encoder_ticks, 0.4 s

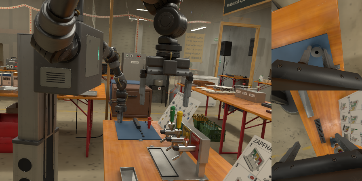R joints 141 47 -135 122 -69 25 -124, 437 -360 1170, 0 0 -100, 99 17 0, 110. L joints 69 91 -137 81 -22 9 70, 160 720 791, 0 0 -100, 28 96 0, 34. Torso joints 826. Base. Camera 409 -988 1287, -8 99 -15, 99 9 7
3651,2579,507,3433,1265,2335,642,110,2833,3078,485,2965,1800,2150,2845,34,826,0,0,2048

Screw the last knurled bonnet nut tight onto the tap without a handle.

3652,2580,508,3433,1264,2336,641,110,2821,3115,563,3009,1735,2121,2812,26,825,0,0,2048
